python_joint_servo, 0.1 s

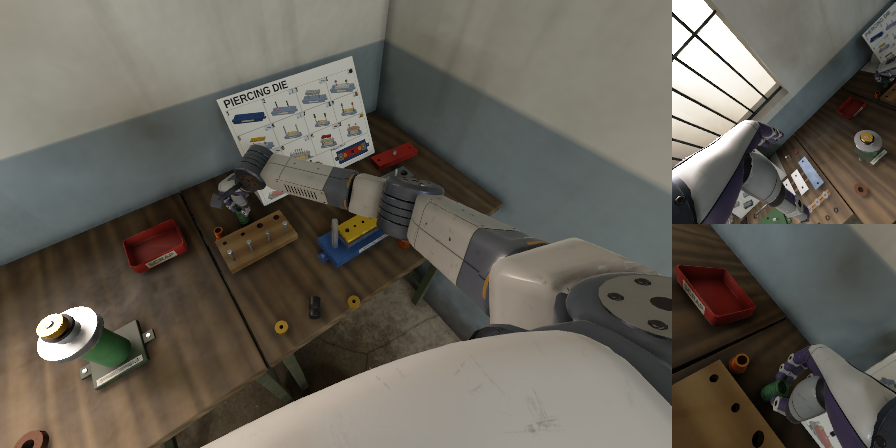R joints 57 11 -67 59 45 -49 17, 683 0 902, 0 0 -100, 86 51 0, 19, tips 16 30 124, 23 65 125, 7 64 126, -10 40 64, -21 39 58. L joints -1 87 58 103 92 -110 11, 358 515 1380, 0 0 -100, -100 0 0, 96, tips 15 12 123, 21 -106 124, 4 -106 125, -13 -107 122, -28 -104 102. Torso joints 809. Base. Head -24 53. Camera 118 -30 1512, 55 -24 -80, -41 -91 0
right.servo_j([0.998, 0.193, -1.178, 1.035, 0.789, -0.864, 0.290])
right.gripper.move(0.019)
right.move_thumb(0.016, 0.030, 0.124)
right.move_index(0.023, 0.065, 0.125)
right.move_middle(0.007, 0.064, 0.126)
right.move_ring(-0.010, 0.040, 0.064)
right.move_little(-0.021, 0.039, 0.058)
left.servo_j([-0.013, 1.514, 1.008, 1.794, 1.604, -1.920, 0.186])
left.gripper.move(0.096)
left.move_thumb(0.015, 0.012, 0.123)
left.move_index(0.021, -0.106, 0.124)
left.move_middle(0.004, -0.106, 0.125)
left.move_ring(-0.013, -0.107, 0.122)
left.move_little(-0.028, -0.104, 0.102)
torso.move(0.809)
base.move(0.000, 0.000, 0.000)
head.move(-0.420, 0.929)

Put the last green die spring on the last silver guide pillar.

right.servo_j([1.010, 0.271, -1.158, 1.191, 0.787, -0.952, 0.338])
right.gripper.move(0.005)
right.move_thumb(0.015, 0.039, 0.122)
right.move_index(0.023, 0.062, 0.124)
right.move_middle(0.006, 0.059, 0.124)
right.move_ring(-0.010, 0.040, 0.061)
right.move_little(-0.020, 0.040, 0.056)
left.servo_j([-0.012, 1.514, 1.009, 1.796, 1.605, -1.922, 0.188])
